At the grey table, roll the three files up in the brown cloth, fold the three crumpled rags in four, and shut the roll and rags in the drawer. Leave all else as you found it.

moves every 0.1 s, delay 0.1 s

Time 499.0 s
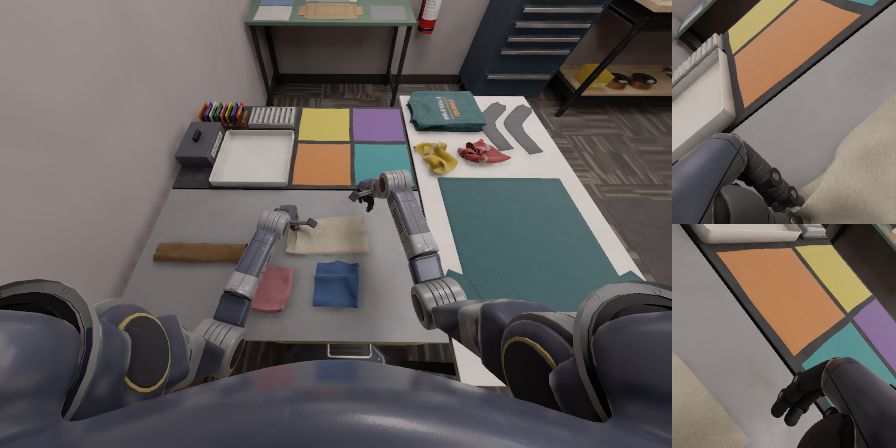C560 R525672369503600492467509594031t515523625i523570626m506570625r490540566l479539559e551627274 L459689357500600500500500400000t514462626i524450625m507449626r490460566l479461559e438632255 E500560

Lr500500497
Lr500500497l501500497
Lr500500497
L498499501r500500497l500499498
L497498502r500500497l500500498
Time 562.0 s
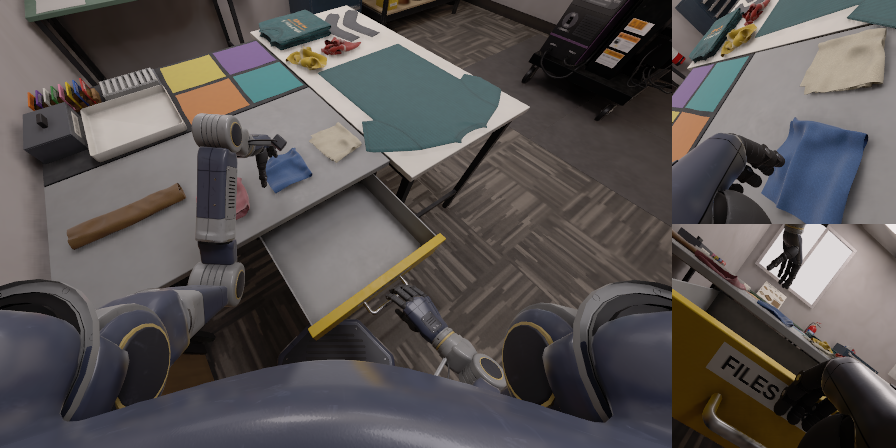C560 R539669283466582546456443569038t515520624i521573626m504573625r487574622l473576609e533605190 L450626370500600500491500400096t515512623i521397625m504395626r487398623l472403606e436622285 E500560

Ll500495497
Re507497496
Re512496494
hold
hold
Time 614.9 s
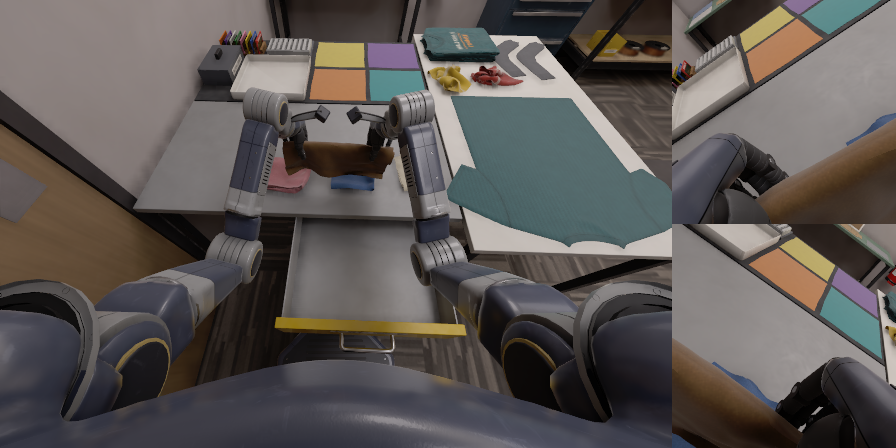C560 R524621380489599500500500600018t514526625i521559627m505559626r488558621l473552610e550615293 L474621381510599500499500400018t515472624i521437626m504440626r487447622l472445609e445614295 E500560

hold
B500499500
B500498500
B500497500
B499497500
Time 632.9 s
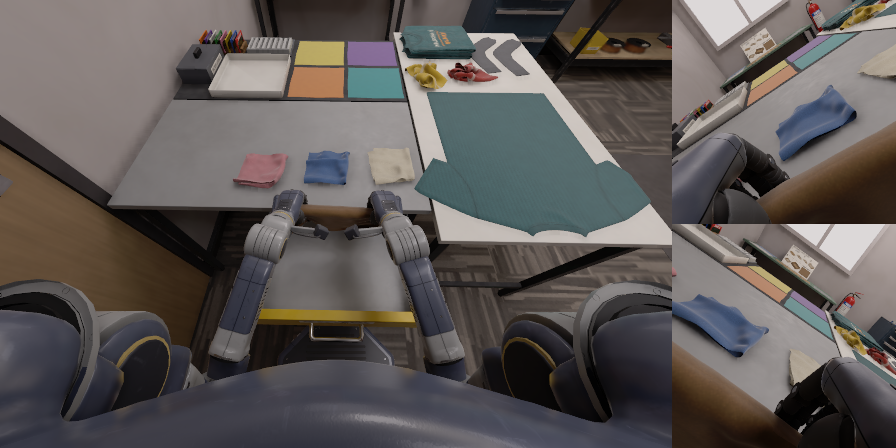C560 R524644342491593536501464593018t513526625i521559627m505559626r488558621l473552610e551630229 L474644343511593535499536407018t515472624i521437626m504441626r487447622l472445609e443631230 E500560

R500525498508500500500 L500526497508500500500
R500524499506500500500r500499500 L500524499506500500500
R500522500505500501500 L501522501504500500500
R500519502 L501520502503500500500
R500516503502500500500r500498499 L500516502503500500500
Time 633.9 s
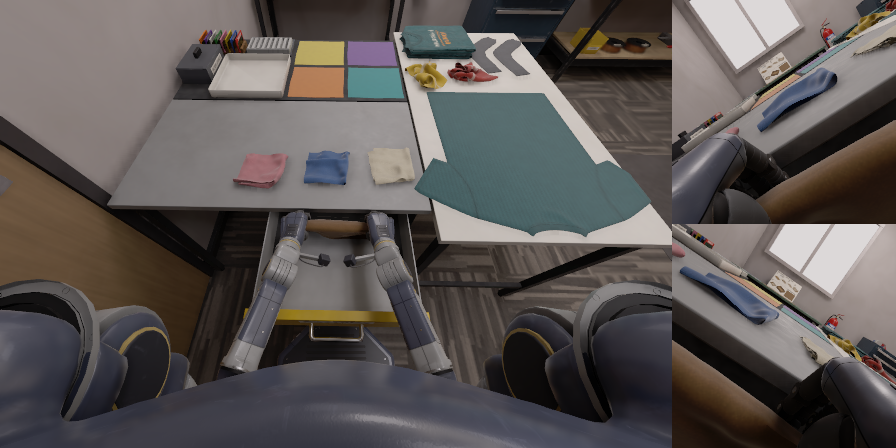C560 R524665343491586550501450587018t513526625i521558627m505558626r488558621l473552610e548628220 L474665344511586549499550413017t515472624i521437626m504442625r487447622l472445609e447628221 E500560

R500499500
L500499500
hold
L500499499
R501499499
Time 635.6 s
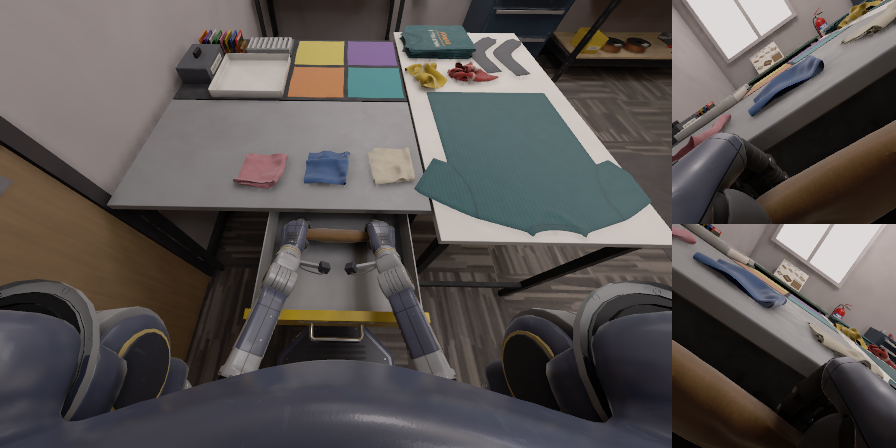C560 R524670335490590543502457590018t513526625i521558627m505558626r488558621l473552610e548626216 L474670336512590543498543410017t515472624i521437626m504442625r487447622l472445609e446627217 E500560

R500518461489500500500 L500518461489500500500
R500518468489500500500 L500518468488500500500
R500516478489500500500 L500517477489500501500
R500514487489500500500 L500514487490500501500
R500511494491500500500 L500510494491501500500
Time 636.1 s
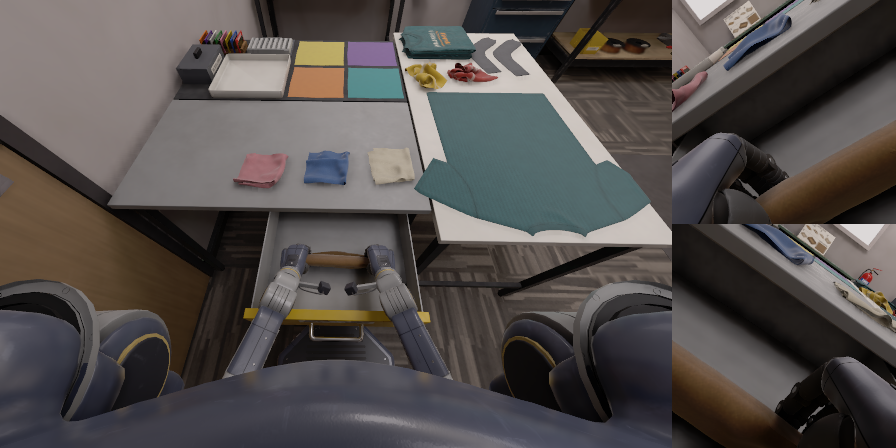C560 R524680318490597524502476597018t513526625i521558627m505558626r488558621l473552610e550621207 L474680319511597524499524403017t515472624i521437626m504443625r487447622l472445609e445622208 E500560

R499505498495500500500 L500505497494501500500
R500501499498500500500
hold
L500499500
Rr500499500
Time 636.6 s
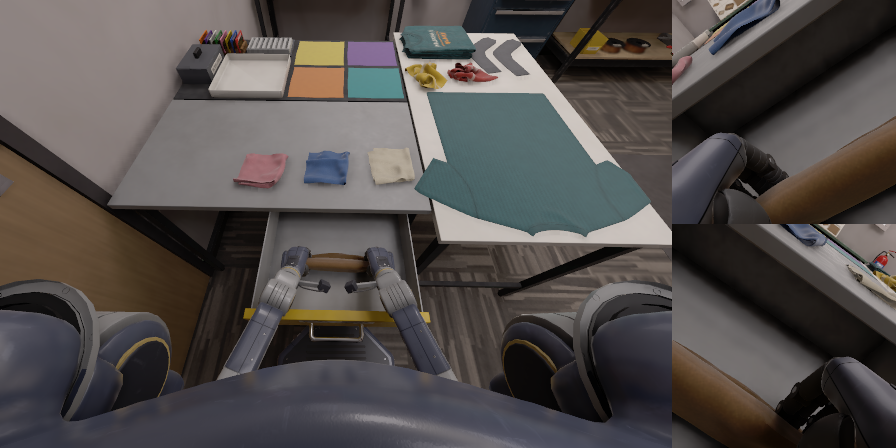C560 R524682317490598518502483598018t513526625i521558627m505558626r488558621l473552610e552622208 L474682318511598517498517401017t515472624i521437626m504443625r487447622l472445609e443623210 E500560

hold
hold
Rr500498499
hold
hold
hold
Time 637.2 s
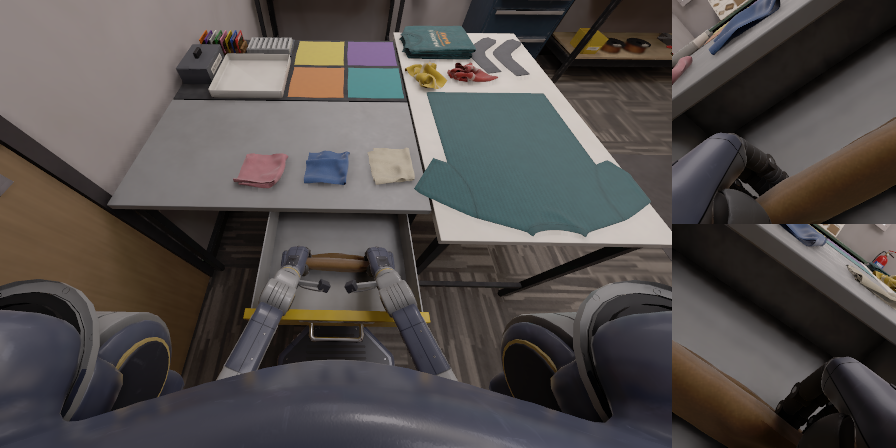C560 R524682317490598518502482598018t513526625i521558627m505558626r487558621l473552610e552622208 L474682318511598517498517401017t515472624i521437626m504443625r487447622l472445609e443623210 E500560

hold
R500501499499500500500 L500501499
R500502499 L500503499
R500503500 L500503500499500500500
R500504500499500500500 L500502500
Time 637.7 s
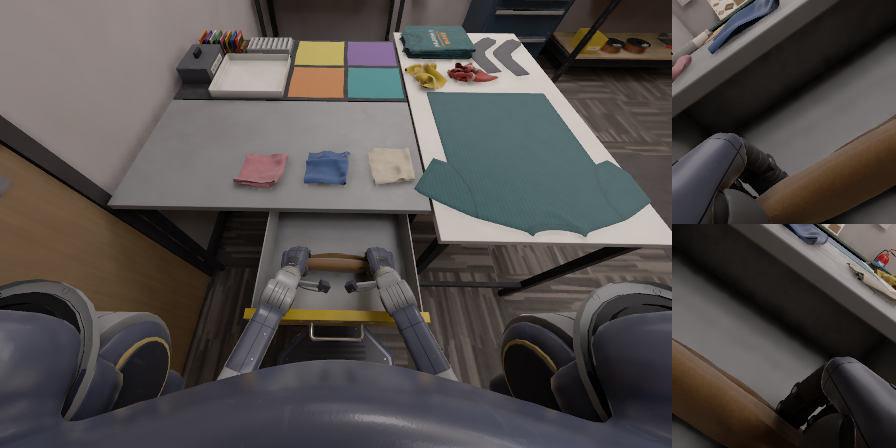C560 R524682317490598517502483599018t513526625i521558627m505558626r487558621l473552610e552622209 L474683317511598517498517401017t516472624i521437626m504443625r487447622l472445609e443623210 E500560

R500504500 L501503500499500500500
R500499499500500500500 L500499500500500500500
Rr500499500 L500498499
hold
Lm500504498
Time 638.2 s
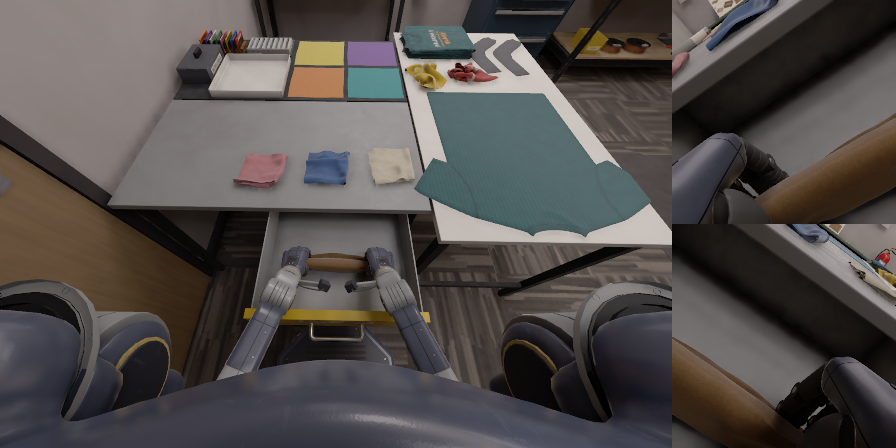C560 R524683317490598516501484599018t514526625i521559627m505558626r487557621l473552610e552623209 L474683318511598516498516401016t516471624i521437626m504443625r487447622l472445609e443623211 E500560

hold
hold
Lm501503499
hold
hold
hold
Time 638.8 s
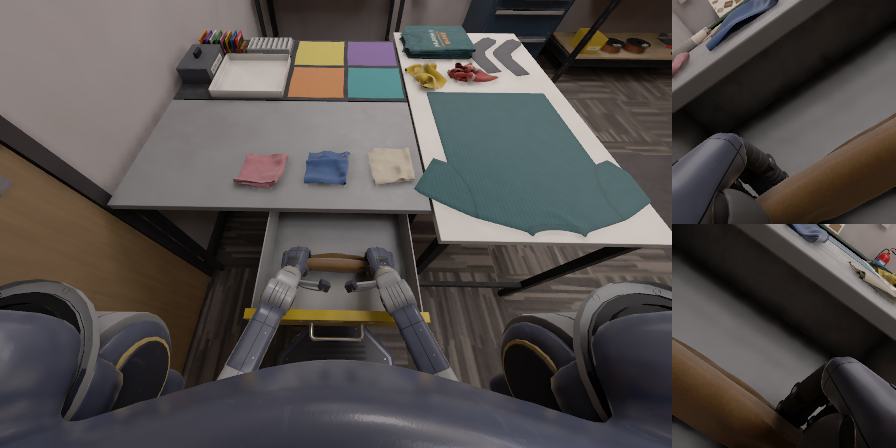C560 R524683317490598516502484599018t514526625i521559627m505558626r487557621l473552610e552623209 L474683318511598516498516401016t516471624i521437626m504443625r487447622l472445609e443623211 E500560

hold
hold
Rr500499500
hold
hold
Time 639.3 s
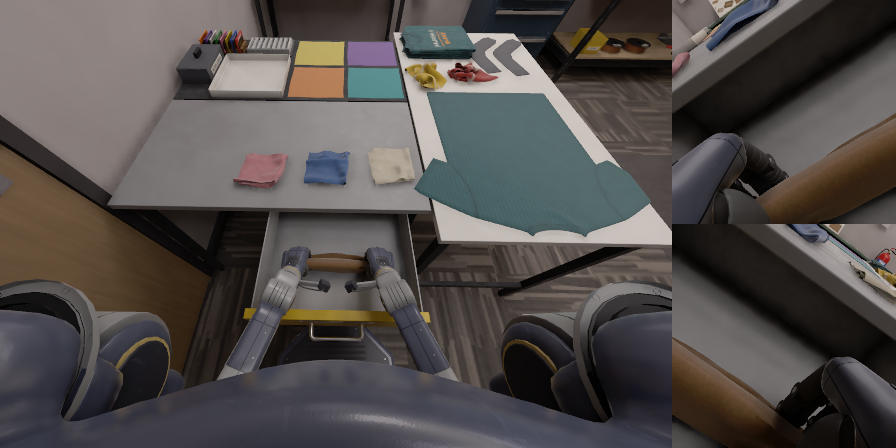C560 R524683317490598516502484599018t514526625i521559627m505558626r487557621l473552610e552623209 L474683318511598516498516401016t516471624i521437626m504443625r487447622l472445609e443623211 E500560

Rr500498499
hold
hold
hold
hold
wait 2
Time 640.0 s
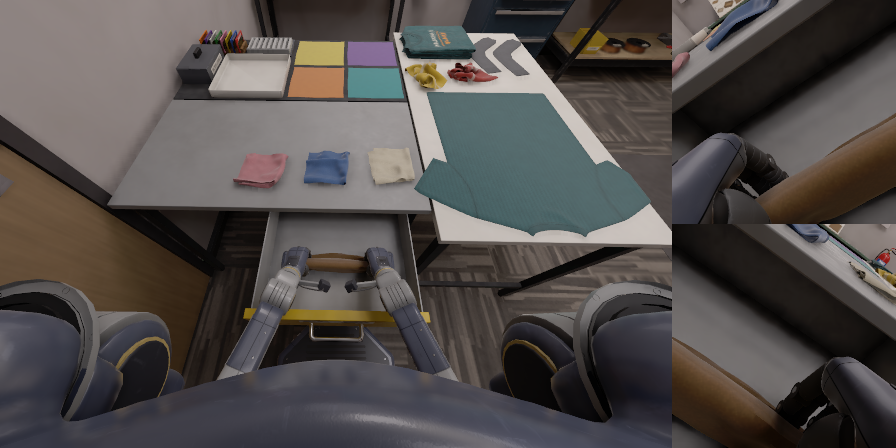C560 R524683317490598516502484599018t513526625i521559627m505558626r487557621l473552610e552623209 L474683318511598516498516401016t516471624i521437626m504443625r487447622l472445609e443623211 E500560

R500500500499500500500r501499500 L501499500499500500500
Rt502514496i500497498m499501499r500507501l498508502 Lt500491498i500504499m500495501r500492501l499493502
R499500501t502494500i500514501m499518501r500522502l496521503 L501499500t499510501i500487501m500485502r500479502l497478503
Rt501478500i500526500m500530500r500528501l499536499 L501498500t499525500i500476500m500472501r500469501l499468500
R500500500499500501500t501473500i500529499r500526499l502529497 Lt500528500i500475499m500470499r500470498l502473496
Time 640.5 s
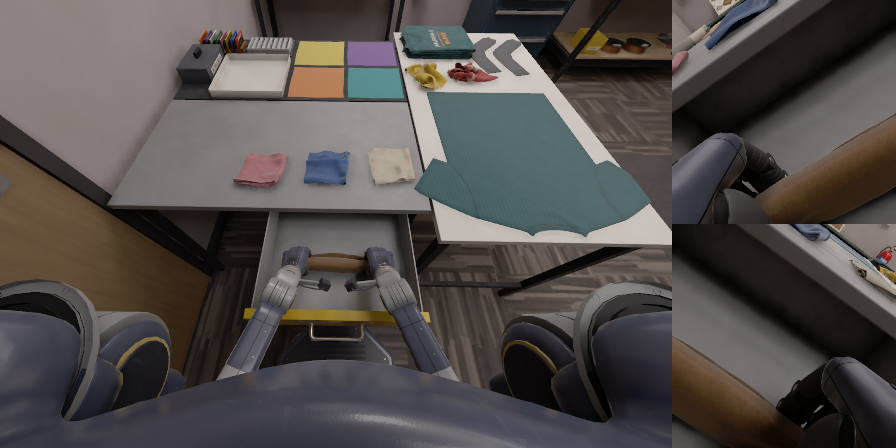C560 R524683317490598515502485599021t514528625i521563627m504564626r487566623l470562612e552623210 L474683318511598515499515401021t515472624i521434627m504437626r487438623l470435612e443623211 E500560

R500500500m500516499l503517496 L500499500t500518499i500484498m500481498
R500501500500500500500t500491499m500506499r500507499l502507497 Lt500506499m500492499l501492497
Rt500495498m500503499 L500500500
hold
Rt500497499
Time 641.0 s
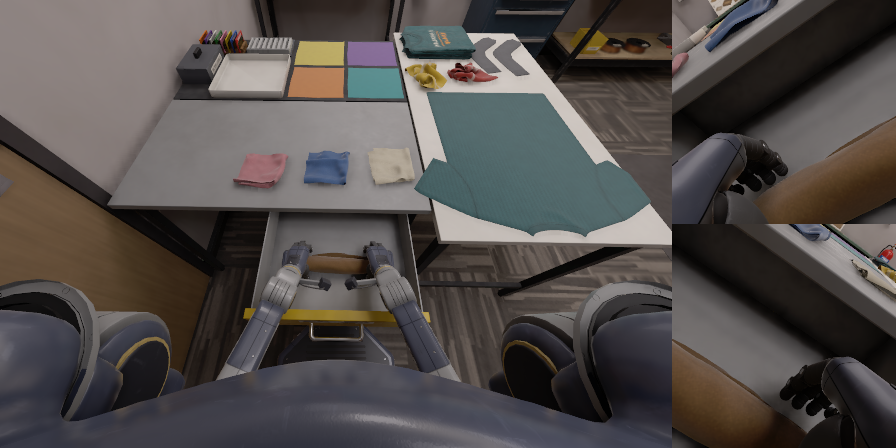C560 R524683317489598515502485599075t515502624i521592626m504591625r487592622l473590609e553623210 L475683318511598515498515401075t515498624i521408625m504408625r487408621l473410609e443624212 E500560

R500500499
hold
hold
Rt500500501
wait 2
Rt500501500
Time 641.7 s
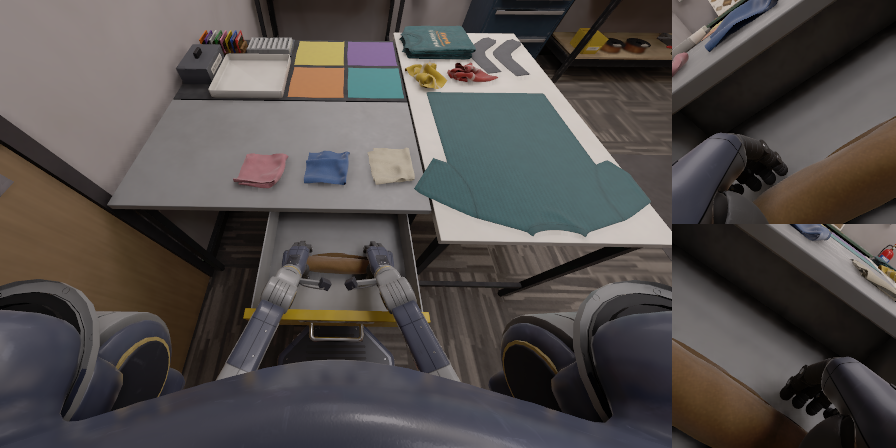C560 R524683317489598514502486599076t515501624i521592626m504592625r487592622l473590609e553623210 L474683318511598515498515401075t515498624i521408625m504408625r487408621l473409609e443624212 E500560

hold
hold
Rt500501500
hold
Rt500502500 L500500500
L500500501
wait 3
R500497500500500500500 L500497499499500500500
R500492500t499502500 L500492499
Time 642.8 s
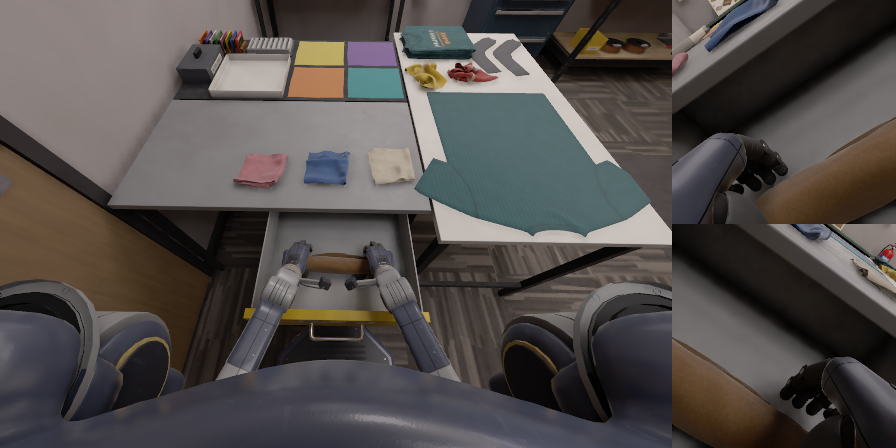C560 R524683317489598514502486599076t515501624i521592626m504592625r487592622l473590609e553623210 L474683318511598515498515401075t515498624i521408625m504408625r487408621l473409609e443624212 E500560

R500487500499500500500t500501500 L500487499
R500484499t500499500 L500484499499500500500
R500482499499500500500t500499500 L500483499498500500500
R500483499 L500483499
R500486500499500500500 L500486499499500500500
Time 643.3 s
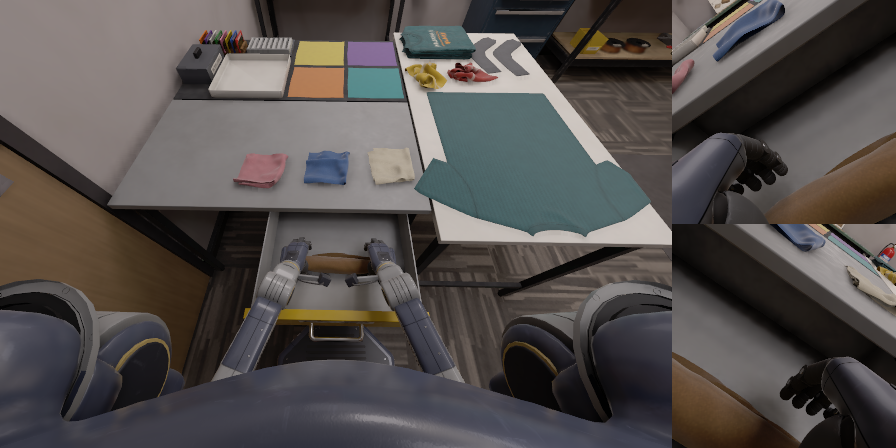C560 R524676317489599513502487599075t515502624i521592626m504592625r487592622l473590609e553623210 L474676318511599513499513401075t515498624i521408625m504408625r487408621l473409609e442624212 E500560

R500491499 L500490499
R500495500
hold
hold
hold
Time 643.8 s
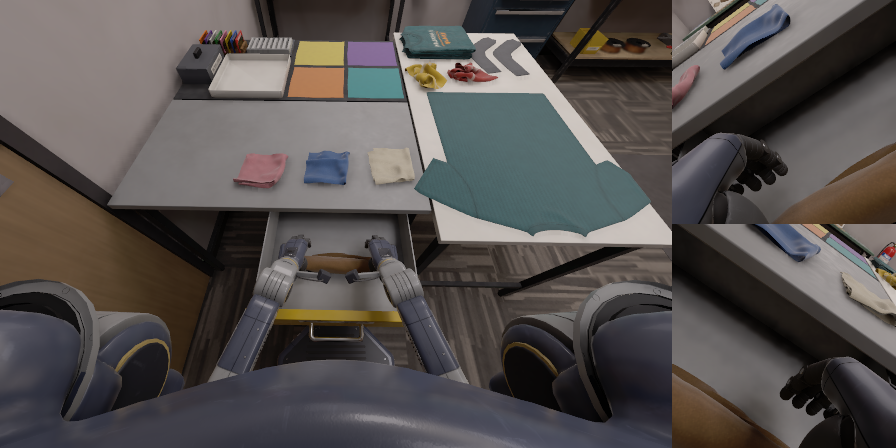C560 R524672317489599512502488599075t515502624i521592626m504592625r487592622l473590609e554623210 L474672318511599512499512401075t515498624i521408625m504408625r487408621l473409609e442624212 E500560

hold
hold
R499500500
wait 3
R500500498t500509500i500493500m500491500r500492500l499492500 L500499498t500489500i500510500m500509500r500509500l500508501
R500499496t500513500i500490500m500488500r500488500l499489500 L500499496t500486500i500513500m500512500r500513500l500512501
R500499495t500512500i500490500m500488500r500488500l499489500 L500499495t500487500i500513500m500512500r500513500
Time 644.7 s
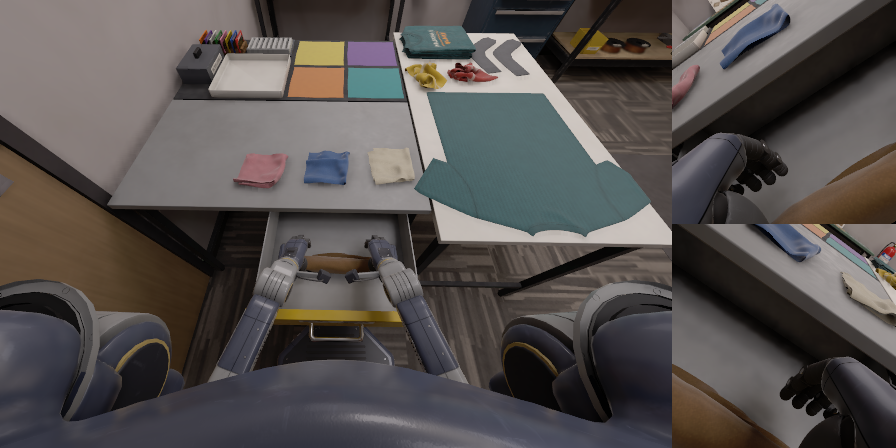C560 R524672317489599512502488599071t515504624i521590626m504590625r487590622l473588609e554623210 L474672318511599512499512401070t515495624i521411625m504410625r487410621l473412610e442624212 E500560

R500499494t500511500i500490500m500488500r500488500l500489500 L500499494499500500500t500489500i500512500m500512500r500512500
R500499493t500510500i500489500m500488500r500488500l500488500 L500499493t500490500i500512500m500512500r500512500l499506499
R500499493499500500500t500509500i500488500m500488500r500488500l500488500 L500500493t500491500i500512500m500512500r500512500l500509499
R500500493t500509500i500486500m500488500r500488500l500488500 L500500493t500491500i500512500m500512500r500512500l500510499
R500500493t500510500i500486500m500488500r500488500l500495500 L500499493t500491500i500511500m500512500r500512500l500512500
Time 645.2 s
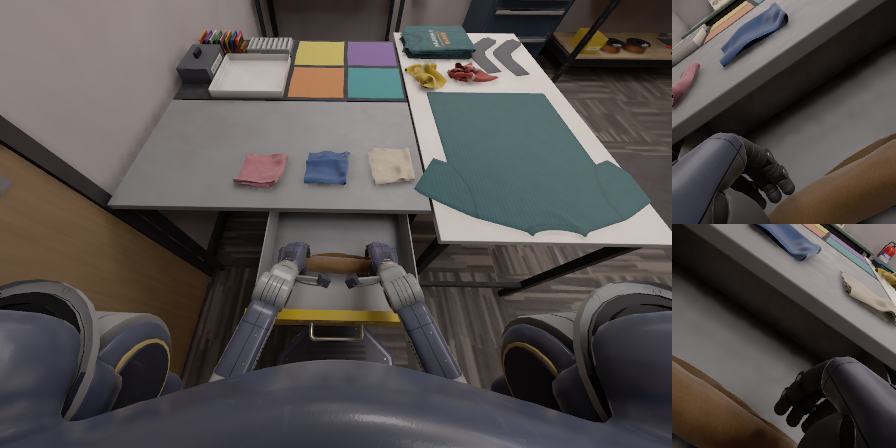C560 R524671314489599511502489599033t515522624i521572626m504569625r487569622l472567609e554622208 L474671314511599511499511401029t515476624i521432625m504431625r487432621l472427609e441622209 E500560

R500499493t500511500i500493499m500495500r500494500l500495500 L500499493t500490500i500505500m500505500r501505500l500510500
R500499493t500507500i500496499m500498500r500496500 L500499493t500496500i500502500m500502500r501504500l500505500
R501499493t500503499i500495499m500498499r500498500 L499499494t500497499i500504499m500502499l500503500
R501499493t500502500i500497500m500497500 L499499494499500500500t500498500i500502500m500503500
R500500493t500504499i500499500m500499500 L500500493t500497499i500502499m500501499
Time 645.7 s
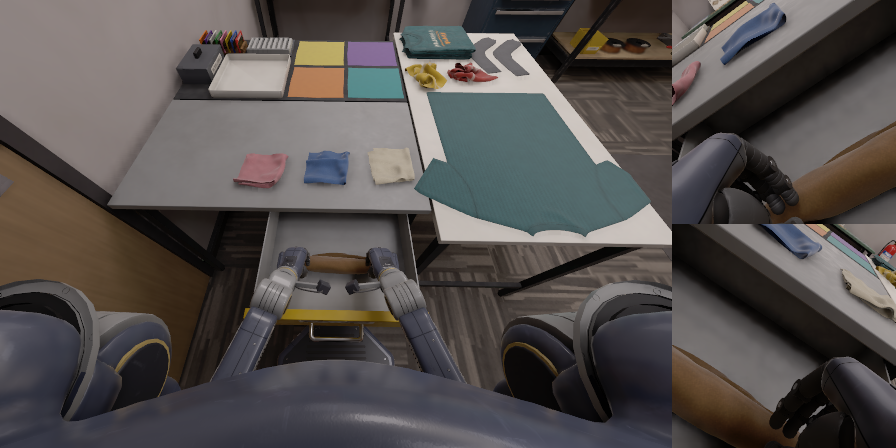C560 R524671310489599511502489599009t515535624i521558625m504559625r487558622l472559609e554619204 L474671311511599511499511401009t515466624i521443625m504441625r488443622l472440609e441620206 E500560

R499500494499500500500t501510497i500498499m500498499 L500500493t501491497i500504498m500502499
R500500494t500501500i500499500m500499500 L500500493t500499500i500501500m500501500
R500501493t500503499i500497499m500498499 L500501494t500496499i500502500m500502500
R500504493t501506498i500495499m500498499 L500504494t501492498i500504499m500503499
R500506494t500497502i500502501m500501501 L500506494t500502502i500498501m500499501
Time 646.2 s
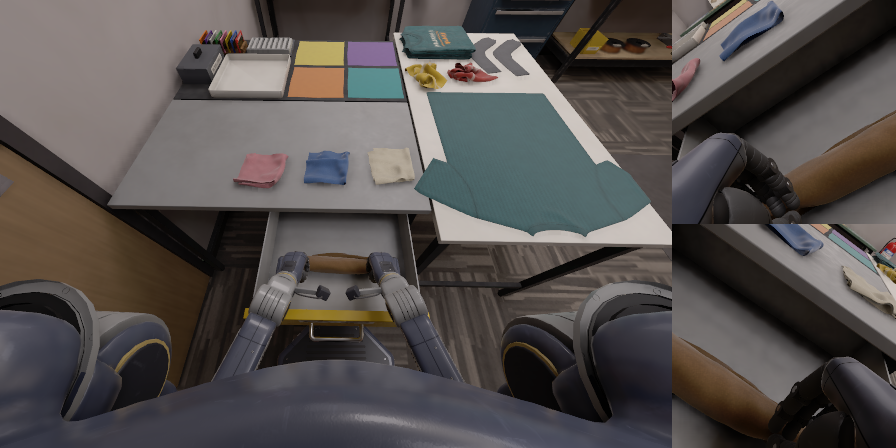C560 R524671306489599510502490599000t515540623i521555625m504556625r487557622l472559609e554617201 L474671307511599510499510401000t515460623i521446624m504444625r488443622l472441609e441618203 E500560

R500507495t499495502 L500507494m500498501
R500507495 L500507494
R500507494 L500507495t500502500i500499500
R500508495 L500508496
R500510497 L500510497
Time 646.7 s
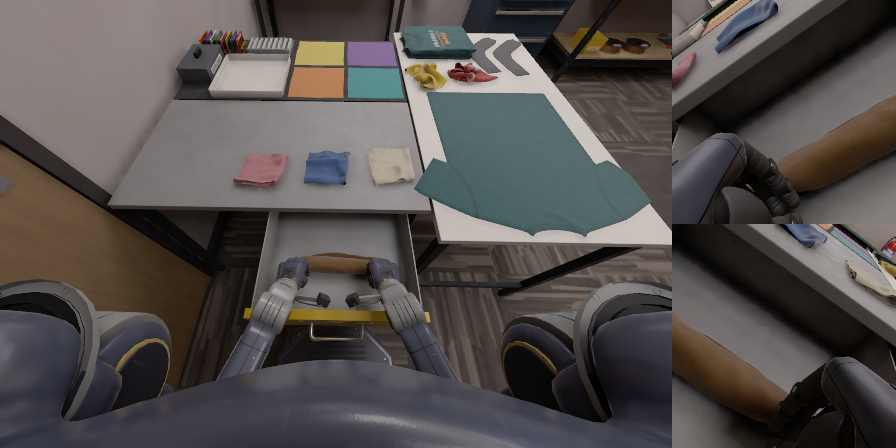C560 R524675303489599510502490599004t515537624i521556626m504557626r487557622l472559609e554615199 L474675304511599510499510401004t515462625i521444625m504444625r488443622l472441609e441616200 E500560

R500511499501500500500 L499512498
R500512499 L499512499501501500500
R500513499501500500500 L500512500
R500510500 L501510500501500500500
R500507500 L500507500
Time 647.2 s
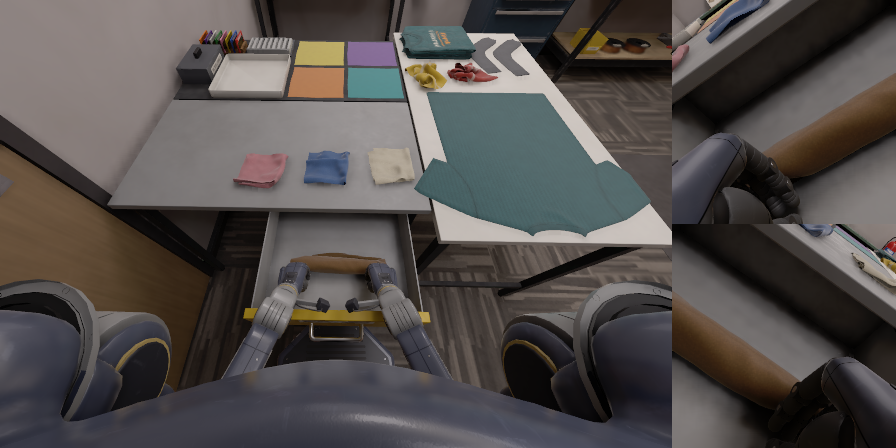C560 R524682303489599511502489599005t515537624i521556626m504557626r487557622l472559609e553615199 L474681303511599511498511401004t515463624i521444625m504443625r488443622l472441609e442616200 E500560

R500504500 L500504499
L500501500
hold
hold
hold
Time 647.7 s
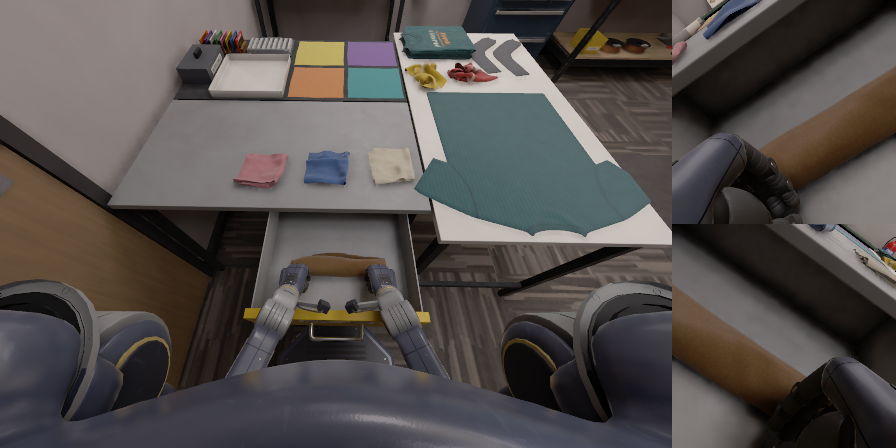C560 R524684303489599511502489599005t515537624i521556626m504557626r487557622l472559609e552616199 L474683303511599511498512401004t515463624i521444625m504444625r488443622l472441609e443616200 E500560

hold
R500499503501500500500 L500500503501500500500
R500499506502500500500 L500500506
R500500509502500499500 L500500509502500500500
R500500512503500499500 L500500511503500500500
R500500513503500500500 L500500513503500500500
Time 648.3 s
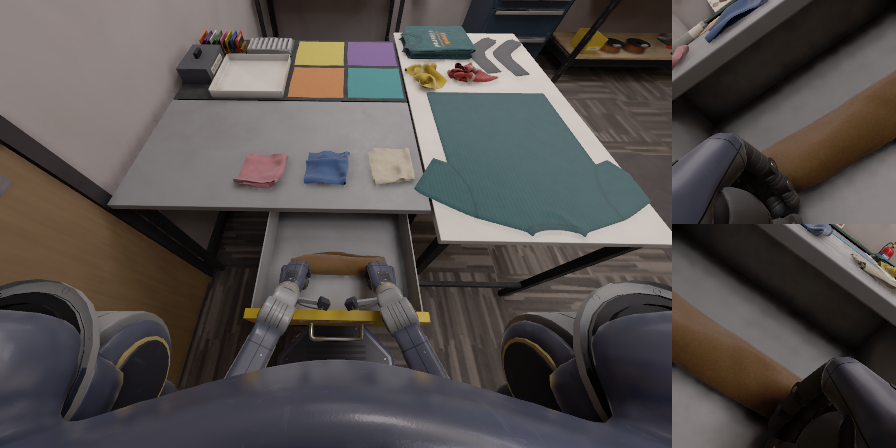C560 R524683306490599514502486599005t515537624i521556626m504556626r487557622l472559609e551617200 L474684307511598514498514401004t515463624i521444625m504444625r488443622l472441609e443617202 E500560

R500500512503500500500 L500499514503500500500
R500500512503500500500 L500500513503500500500
R500500513503500500500m500500499 L500500512503500500500
R500500513503500500500 L500500512503500500500
R500500512503500500500 L500500513503500500500
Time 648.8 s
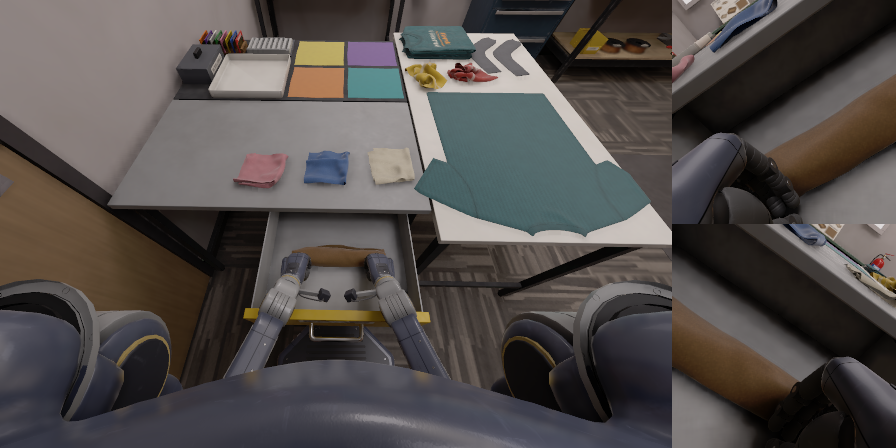C560 R524683313490597520502480598004t515537624i521556626m504556625r487557622l472559609e550620204 L474683314511598519498520402004t515463624i521444625m504444625r488443622l472441609e444620206 E500560

R500500513503500500500 L500500513503500500500
R501500513503500500500m500501501 L500500512504500500500
R501500512504500500500 L500500512504500500500
R500500512504500500500 L500499512503500500500
R500499513503500500500 L500499513503500500500
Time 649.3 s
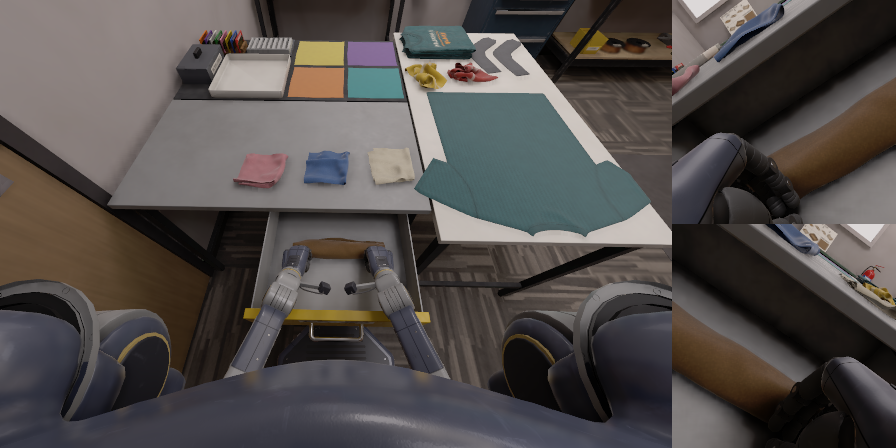C560 R524683321490596526502474597004t515537624i521556626m504556625r487557622l472559609e549622209 L474684321511596525498526403004t515463624i521444625m504444625r488443622l472441609e445623210 E500560

R500499512503500500500 L500500512504500500500
R500500509503500500500 L501500510503500500500
R500500507502500500500 L501500507502500500500
hold
hold
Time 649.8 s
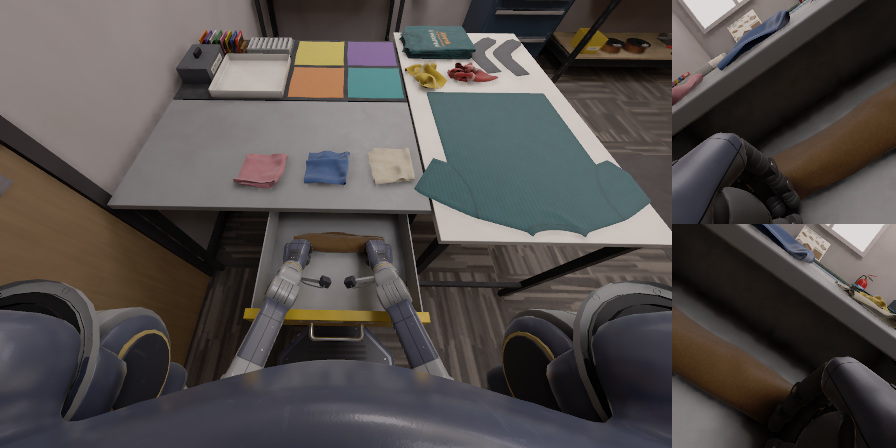C560 R524683326491595530502470595004t515537624i521556626m504556625r487557622l472559609e548624212 L474684327511595530498530405004t515463624i521444625m504444625r488443622l472441609e446625214 E500560

L500499500
hold
R500500500
R500500502501500500500 L500500502
R500500505502500500500 L500500505501500500500
R500500508502500500500 L500500508502500500500
R500499511502500500500 L500499510503500500500
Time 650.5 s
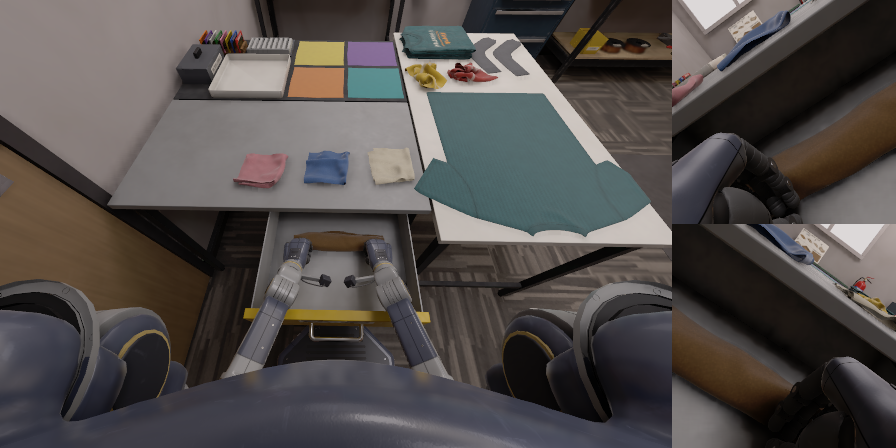C560 R524683328491594532502468595004t515537624i521556626m504556625r487557622l472559609e548625213 L474683328511595531498531405004t515463624i521444625m504444625r488443622l472441609e446625215 E500560

R500499512503500500500 L500499511503500500500
R500500511503500500500 L500500511503500500500
R500500511503500500500 L500499512503500500500
R500499511503500500500 L500499511503500499500
R500499511503499500500 L500499511503500499500
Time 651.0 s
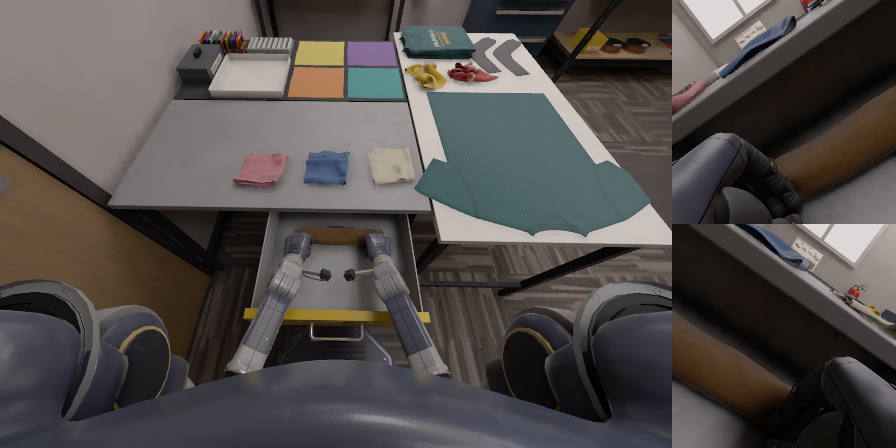C560 R524683334491593536502464593004t515537624i521556626m504556625r487557622l472559609e547627217 L474683335511593536498536407004t515463624i521444625m504444625r488443622l472441609e447627219 E500560

R500499511503500500500 L500500511502500500500
R500500510502500500500 L500500510502500500500
R500500509502500500500 L500499509502500500500
R500500507 L500499507
R500499506 L500499506501500500500
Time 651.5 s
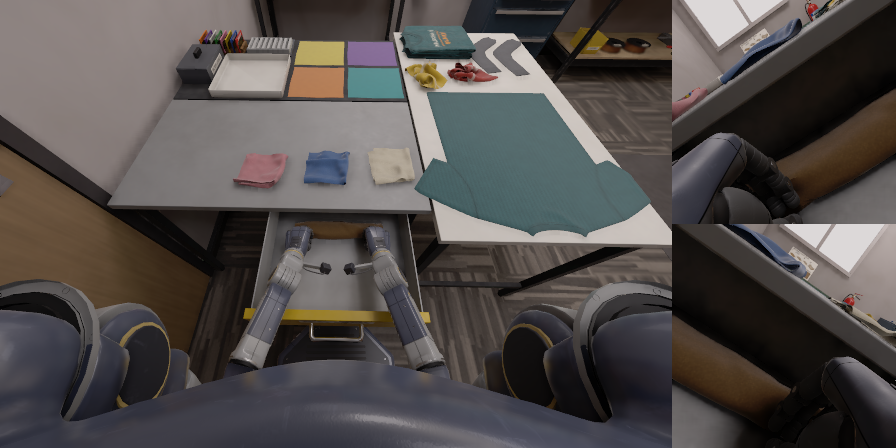C560 R524683340491591541501459591004t515537624i521556626m504556625r487557622l472559609e546628222 L475683341511591540498540408004t515463624i521444625m504444625r488443621l472441609e448629224 E500560

R500499505 L500500505
R500500505 L500500505501499500500
R500500505501500500500 L500499506
R500499506 L500499506
R500499506 L500500505
